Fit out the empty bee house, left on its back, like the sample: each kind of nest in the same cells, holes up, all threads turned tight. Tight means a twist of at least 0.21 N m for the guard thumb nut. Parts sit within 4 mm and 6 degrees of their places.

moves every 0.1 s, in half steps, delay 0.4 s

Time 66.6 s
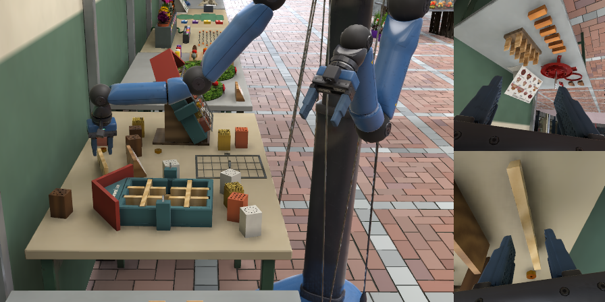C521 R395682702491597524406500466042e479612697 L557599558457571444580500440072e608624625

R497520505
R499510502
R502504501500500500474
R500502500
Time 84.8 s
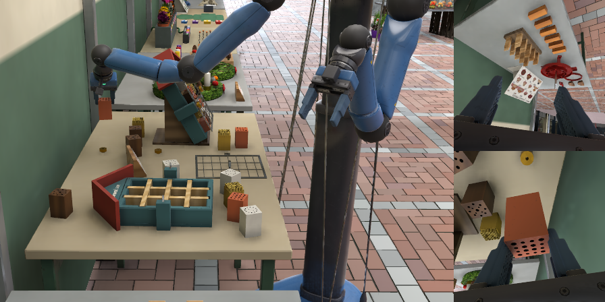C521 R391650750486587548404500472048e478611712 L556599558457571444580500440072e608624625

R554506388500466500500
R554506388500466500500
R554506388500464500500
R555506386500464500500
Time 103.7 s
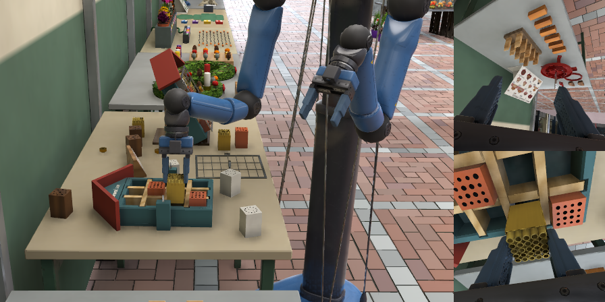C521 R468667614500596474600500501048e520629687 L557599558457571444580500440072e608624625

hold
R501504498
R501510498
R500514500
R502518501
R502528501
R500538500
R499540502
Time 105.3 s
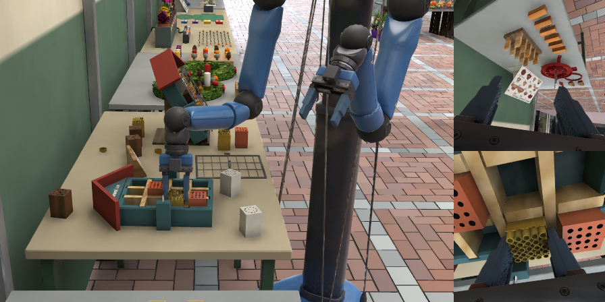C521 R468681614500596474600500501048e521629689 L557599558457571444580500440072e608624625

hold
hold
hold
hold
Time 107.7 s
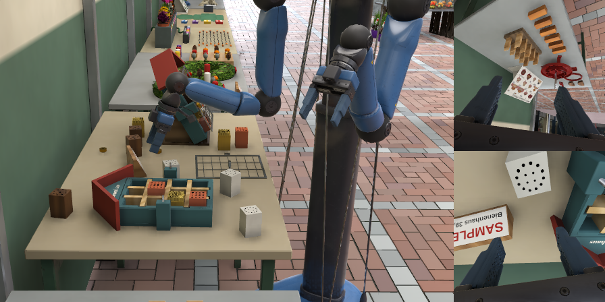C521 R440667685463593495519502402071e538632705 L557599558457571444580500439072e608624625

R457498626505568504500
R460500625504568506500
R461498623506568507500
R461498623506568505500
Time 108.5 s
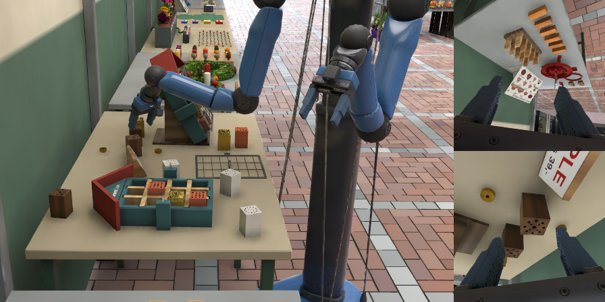C521 R422666740471589536424502435071e519630707 L557599558457571444580500439072e608624625

R489534539504522502500
R495530515502510501500
R498518504
hold
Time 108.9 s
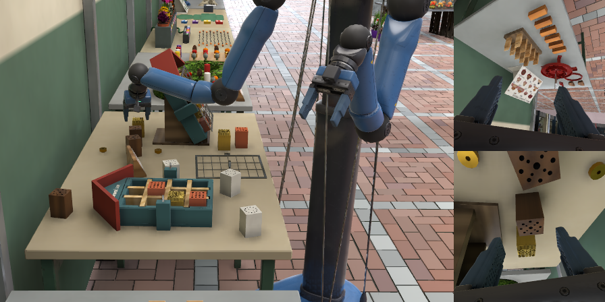C521 R415669764489587548403500476071e499624715 L556599558457571444580500439072e608624625

hold
hold
R498502499
hold
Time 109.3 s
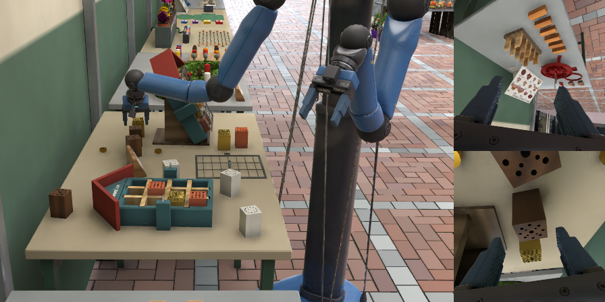C521 R415674766490587549402500481071e497623715 L557599558457571444580500440072e608624625

hold
hold
R498506504500500500490
R496514509
R495526515
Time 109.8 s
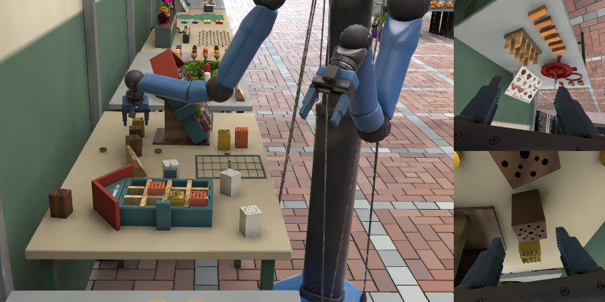C521 R415674766490587549402500480071e497623715 L557599558457571444580500440072e608624625

R495534520
R496530518
R497520512
R499510506
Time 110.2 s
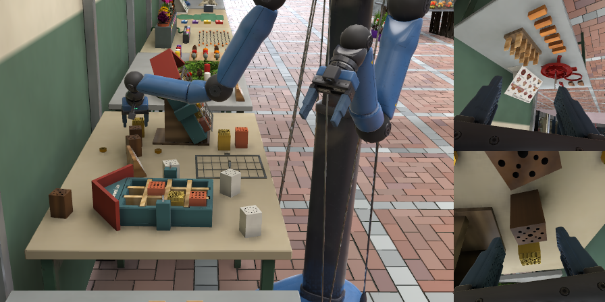C521 R414677768491587549402500480065e496622716 L557599558457571444580500440072e608624625

R499502502499498502460
R500500500499498502460
R502502501500500500460
R501502503501500498490
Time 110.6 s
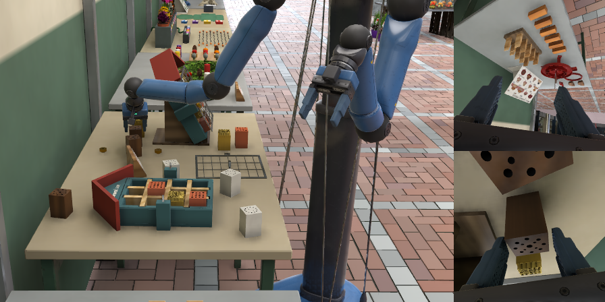C521 R413682771491587549402500480061e494621718 L556599558457571444580500440072e608624625

R500502500500500500490
R500502500500500500490
hold
hold
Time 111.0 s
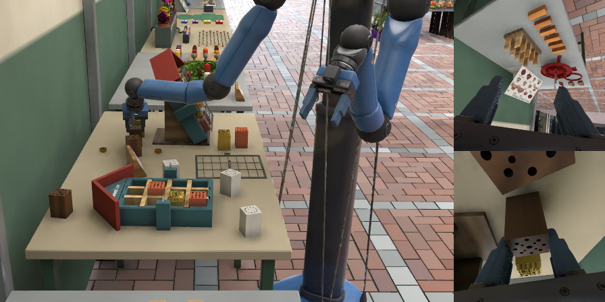C521 R413682771490587549402500480048e494621718 L557599558457571444580500440072e608624625

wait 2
R502490501
R502476501
R499448502
R500424500
R503406493
R508402482502496501500
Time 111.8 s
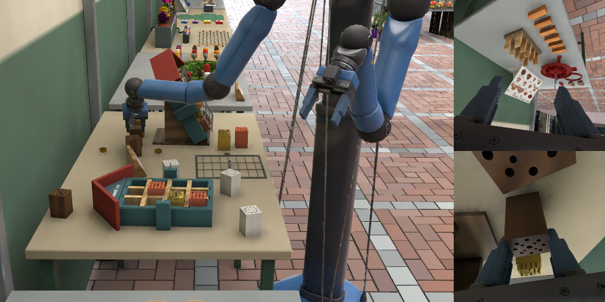C521 R413681771490587549402500480048e495622718 L557599558457571444580500440072e608624625

R519418463502488501500
R530442439501482498500
R541468416501476498500
R548488401500472500500
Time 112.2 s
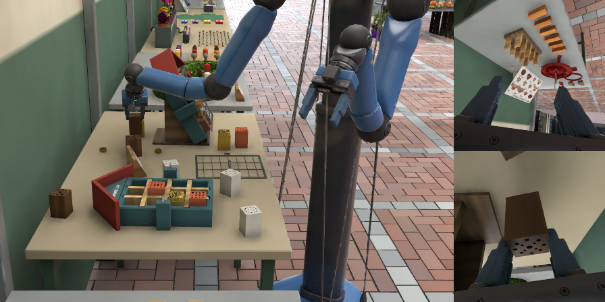C521 R413666770490587549402500479048e495622717 L556599558457571444580500440072e608624625

R553500395500470500500
R554502393500470500500
R552502392500470500500
R552502392498470499500
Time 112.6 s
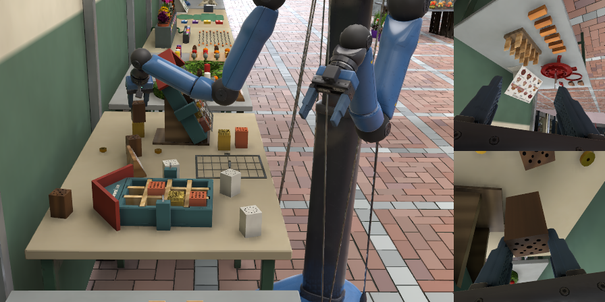C521 R420653758483586548406500467048e504626712 L556599558457571444580500440072e608624625

R552502392499468497500
R552502392501468498500
R554502393500470500500
R555502391498470499500
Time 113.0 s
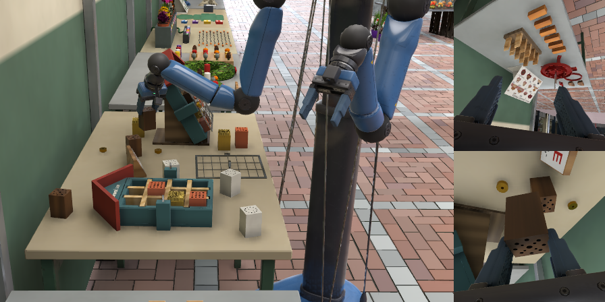C521 R433653731471586542417500444048e526631705 L557599558457571444580500440072e608624625

R553502390498468499500
R552502392498468499500
R554502393498468499500
R555502391500468500500
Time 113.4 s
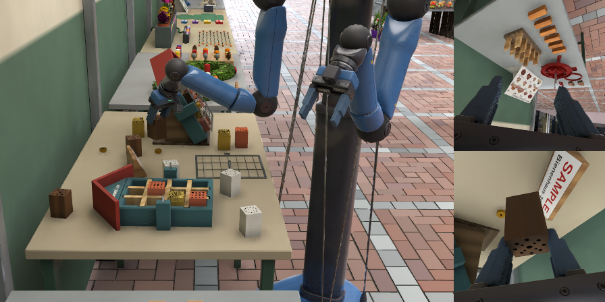C521 R444653707463586534433501426048e539632706 L557599558457571444580500440072e608624625

R554502388500470500500
R553502390498470499500
R555502391498468499500
R556502389499468497500
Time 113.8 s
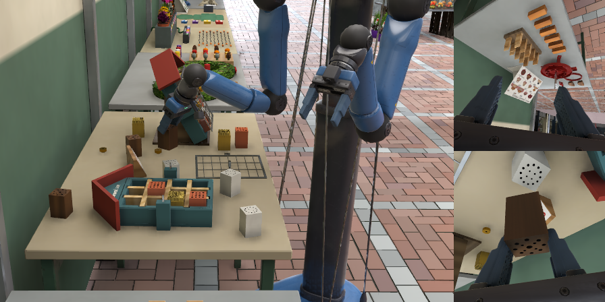C521 R456653683456586524452500412048e544631711 L557599558457571444580500440072e608624625

R556502389498468499500
R555504391498470499500
R549516404500472500500
R541532422500476500500
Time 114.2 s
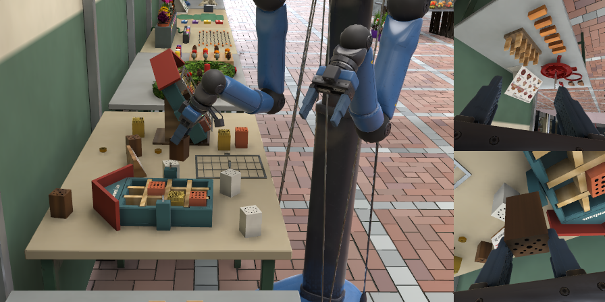C521 R468653659451586514474501403048e539632711 L557599558457571444580500440072e608624625

R527546446498484499500
R514552469498492499500
R509544486
R504530495500498500500
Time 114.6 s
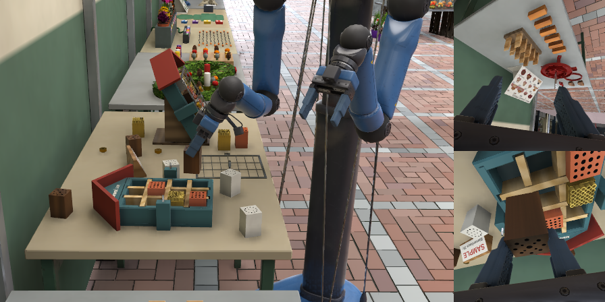C521 R479655637449586503495501400048e535632705 L557599558457571444580500440072e608624625

hold
R500502500
hold
hold
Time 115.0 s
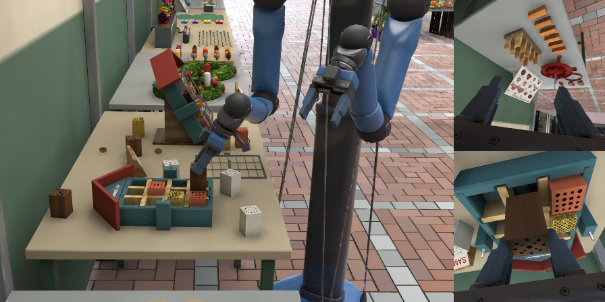C521 R482665631450586500501500400048e536632706 L557599558457571444580500440072e608624625

R503506499
R503514499
R502524501
R500534500
R500544500
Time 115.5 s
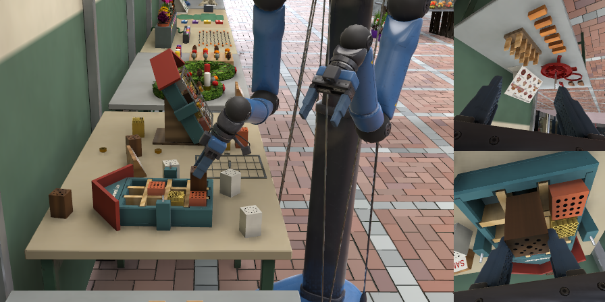C521 R482667631450586500501500400048e536632706 L557599558457571444580500440072e608624625

R500548500
R502538501
R501522503
R499508502
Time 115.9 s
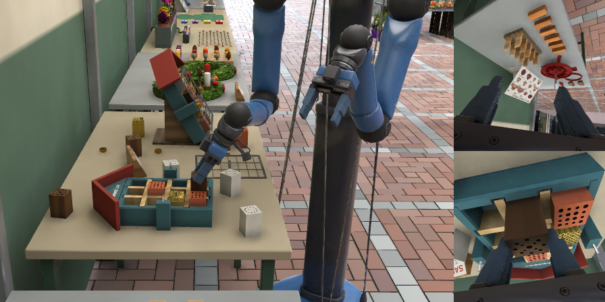C521 R482672631450586500501500400048e536632707 L557599558457571444580500440072e608624625

R500504500
hold
hold
R500506500501500498510
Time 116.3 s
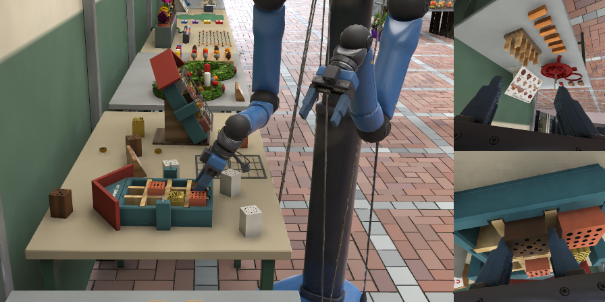C521 R482680631449586500501500400048e536632707 L557599558457571444580500440072e608624625

R500506500501500498507
hold
hold
hold
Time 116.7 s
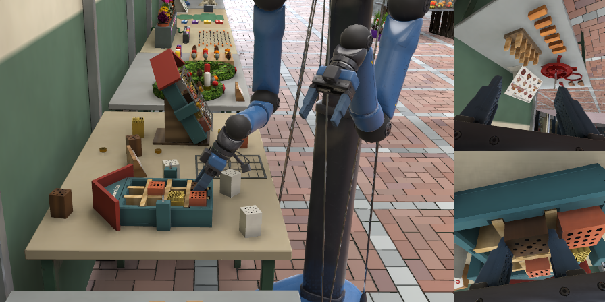C521 R482680631450586499501500400048e536632707 L557599558457571444580500440072e608624626

hold
R499492502
R500480500
R499464502
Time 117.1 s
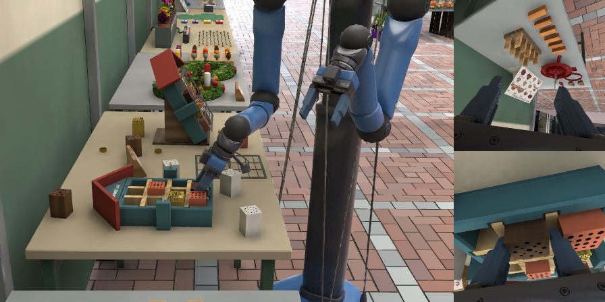C521 R482681631450587500501500400055e536632707 L557599558457571444580500440072e608624625

R497444503502498501500
R483432512508494502516
R463428527517488501500
R442440544526480501500
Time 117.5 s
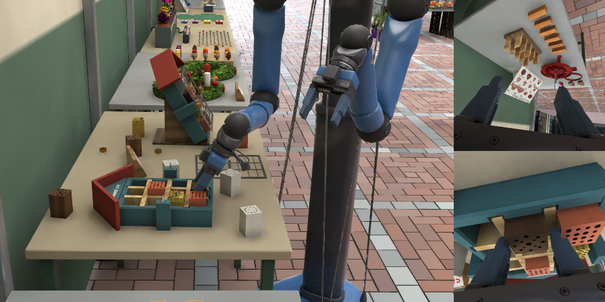C521 R482676631450587500501500400055e536632707 L557599558457571444580500440072e608624625

R424458560534474503500
R415472573541470501500
R414476581545470499500
R419476588546470495500
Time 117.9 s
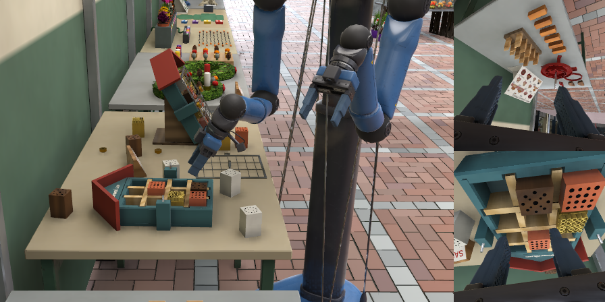C521 R475662637449586505511512401055e535632705 L557599558457571444580500440072e608624625

R426478594545470492500
R434478600545472488500
R441476605546472486500
R450476609545472483500
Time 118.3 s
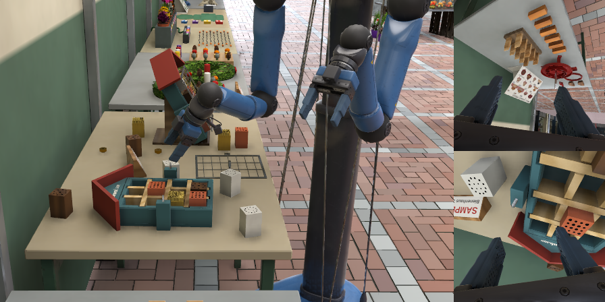C521 R456656655448583521534542416071e533632702 L557599558457571444580500439072e608624625

R457478612543474478500
R465478614543476474500
R473476615542476471500
R480476619541478468500
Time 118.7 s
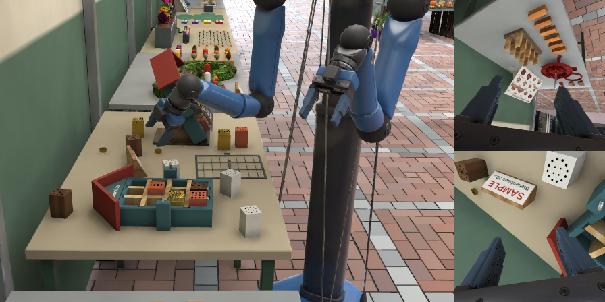C521 R444652674450580535553559440071e532632702 L557599558457571444580500439072e608624625

R489476618537478467500
R498476618535478463500
R506476620533480458500
R515476619531482457500
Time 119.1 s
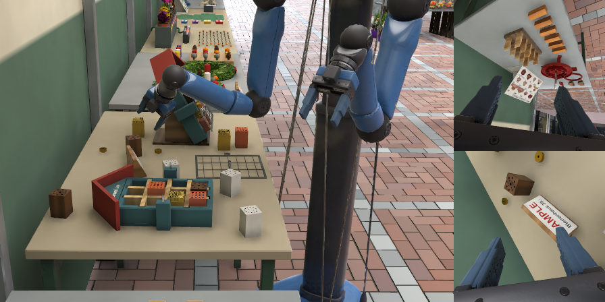C521 R437646703461575553577558475071e528632702 L557599558457571444580500439072e608624625

R522478618527482455500
R526478607525484456500
R524480591520486461500
R519486568516490470500
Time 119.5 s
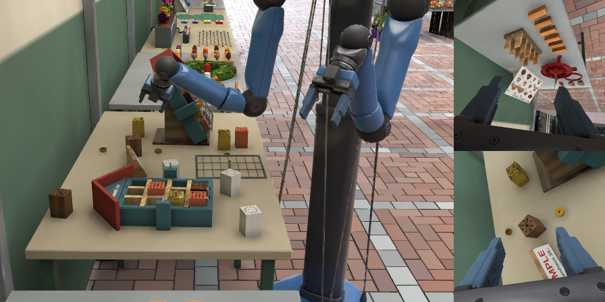C521 R437641726472572564592538498071e526631703 L557599558457571444580500439072e608624625

R513490543511494481500
R507494523505498489500
hold
R499500502
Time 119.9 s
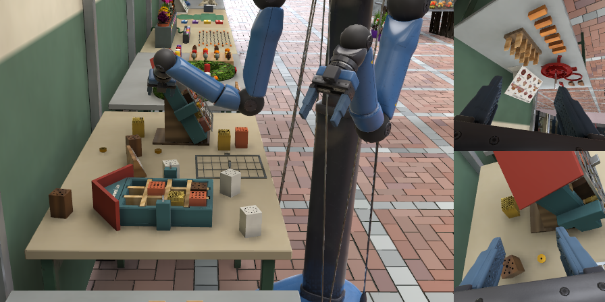C521 R443637750487567573599505513071e523631705 L557599558457571444580500439072e608624625

hold
hold
hold
B501500501
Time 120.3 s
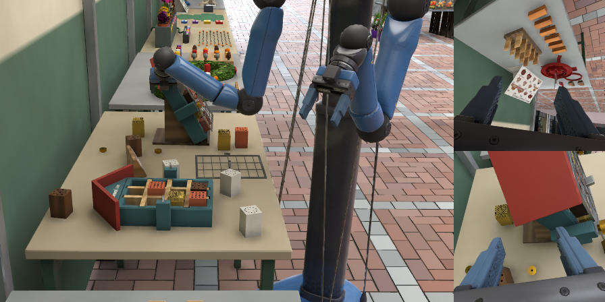C521 R444636753490566574599499514071e522631705 L557599558457571444580500440072e608624625

B505503500
B512507500
B520512499
B527516499
B531518499
B533519499
B531518499
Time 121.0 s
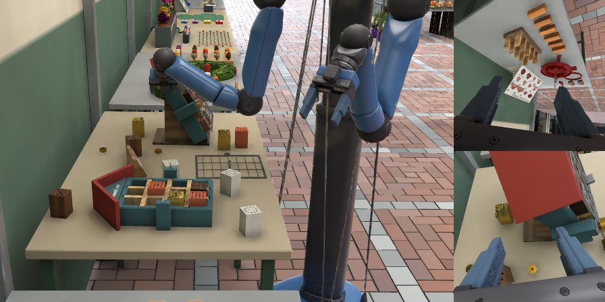C521 R444636750489566574599500514071e523631700 L557598555457571443580500440072e609624620

B527516499
B521513499
B514509499
B506504500
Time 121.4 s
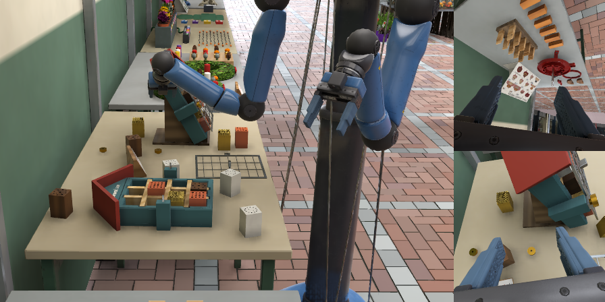C521 R445636733490566575599500514071e523631683 L557599537457571444579500439072e609624603

hold
hold
hold
hold
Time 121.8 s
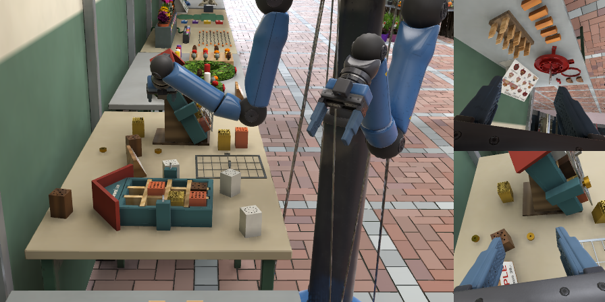C521 R446636723490566575599499514071e524631676 L557599527457571444579500439072e610624596

hold
hold
hold
hold
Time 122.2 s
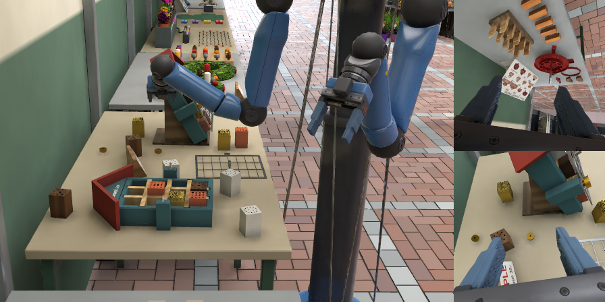C521 R446636725490566574599500514071e524631676 L557598529457571444579500439072e610624596

hold
hold
R500506500e500506500 L500506500e500506500
R501518498e500520500 L501520498e500520500
